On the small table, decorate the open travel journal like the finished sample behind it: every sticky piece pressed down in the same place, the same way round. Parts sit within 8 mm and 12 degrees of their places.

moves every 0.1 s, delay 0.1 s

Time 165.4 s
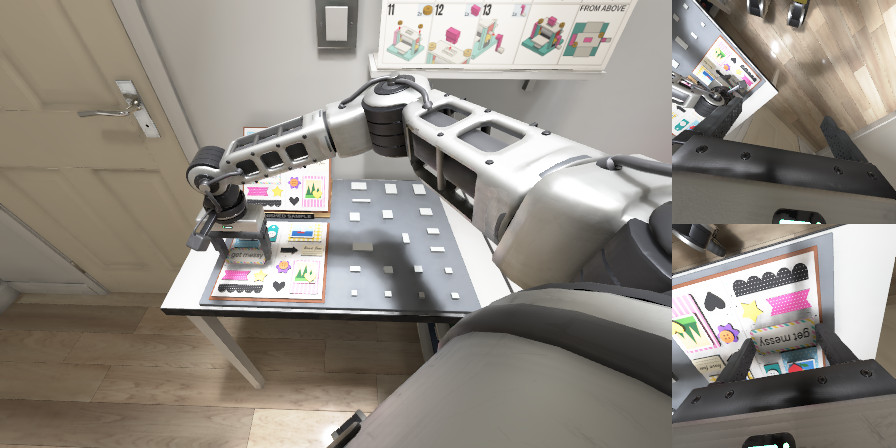C546 R454611335500600500400500504083e522534334 L429516286500600500418500443110e406473219 E465546

R500506500
R500504500
R500502500500500500510
R500501500500500500506
hold
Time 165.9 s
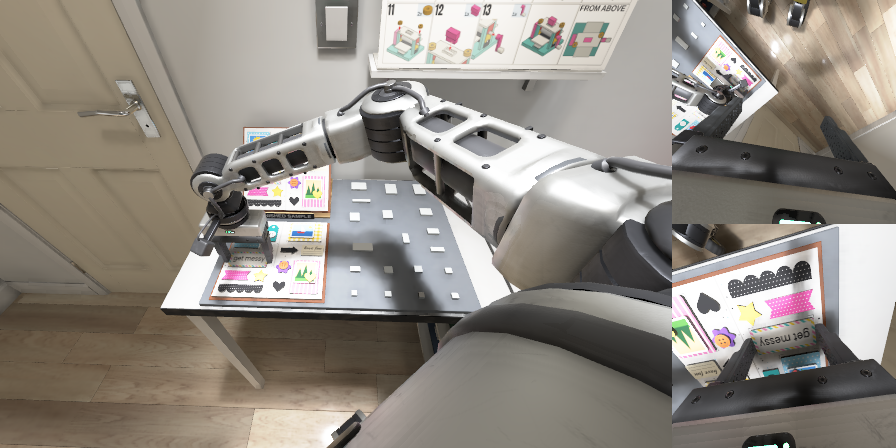C546 R454614335500600500400500504084e522536334 L429516286500600500418500443110e406473219 E465546

hold
hold
R500496500
R500493500
R500494500
hold
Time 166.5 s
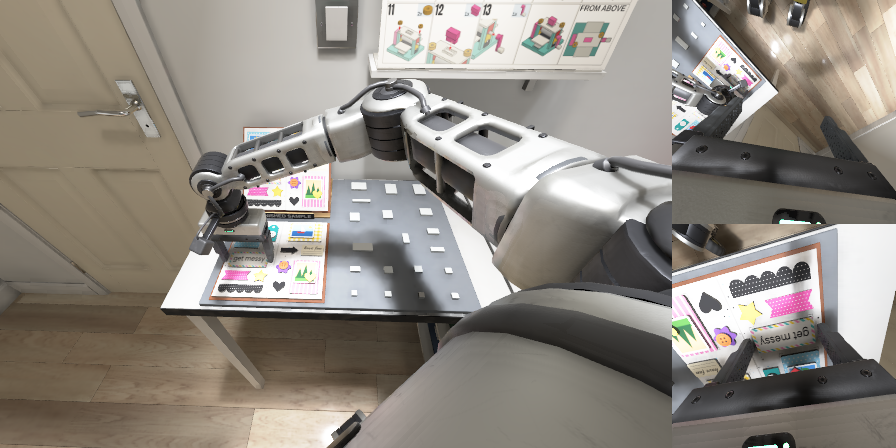C546 R454613335500600500400500504089e522535334 L429516286500600500418500443110e406473219 E465546

hold
R500500500500500500461
hold
hold
hold
R500501500
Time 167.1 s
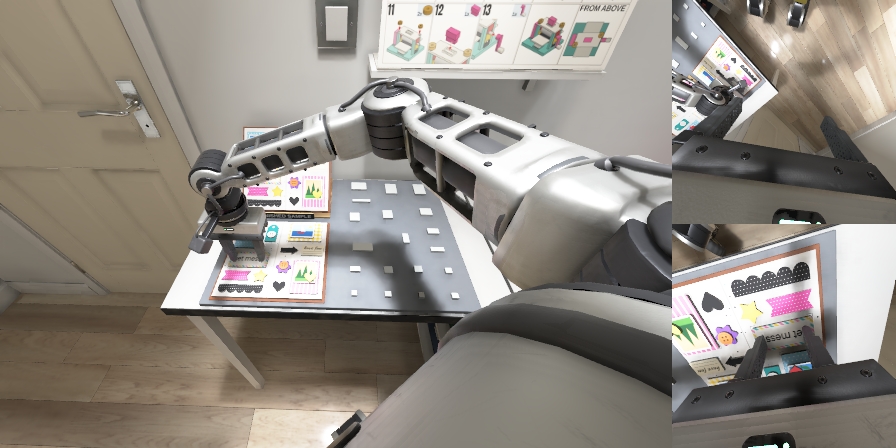C546 R454612335500600500400500504050e522535334 L429516286500600500418500443110e406473219 E465546

R500505500
R500509500
R500507499
hold
hold
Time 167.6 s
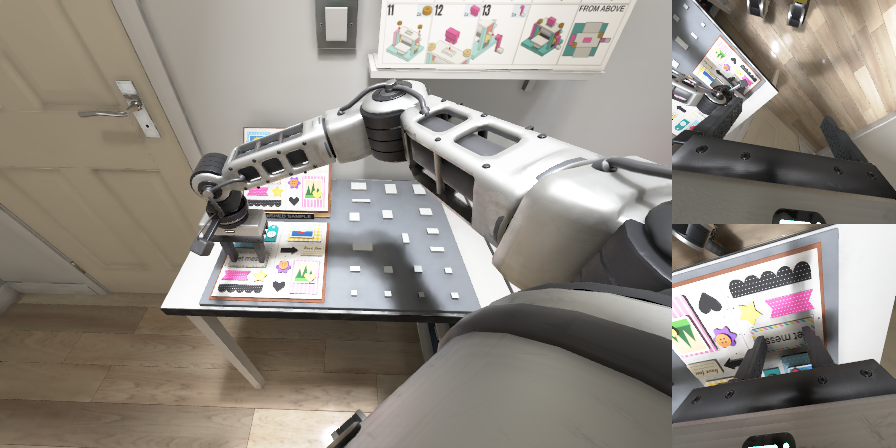C546 R454614336500600500400500504050e522536334 L429516286500600500418500443110e406473219 E465546

R500497500
R502489500
R510483500
R520483500500500500507
R528485501
R533486502500500500508
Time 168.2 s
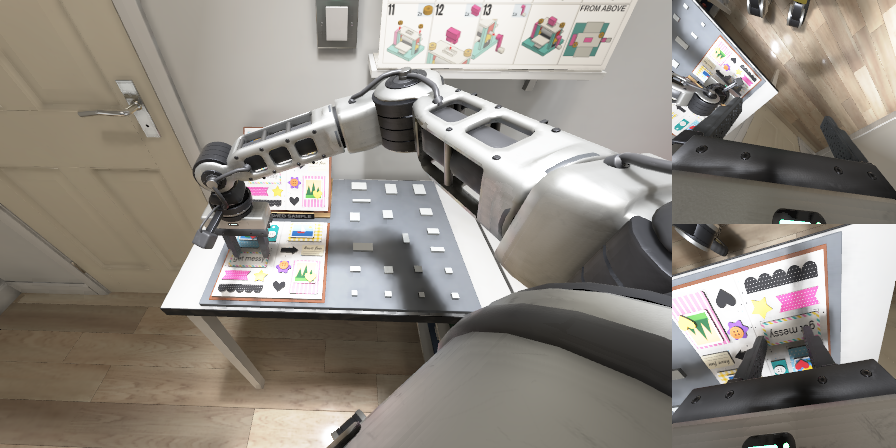C546 R458608335500600500400500504057e527532336 L429516286500600500418500443110e406473219 E465546

R537487502e536487506
R540488501500500500507
R543489501
R546490501500501499508
R547491501
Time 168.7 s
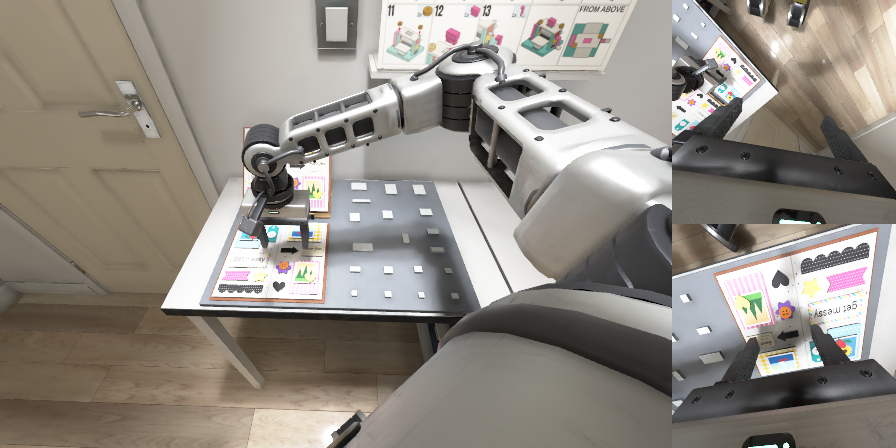C546 R478602336499600501400499504072e548527338 L429516286500600500418500443110e406473219 E465546

R547491502499500500507
R548492502
R548493501500500499508
R547494501
R545495502500500500507
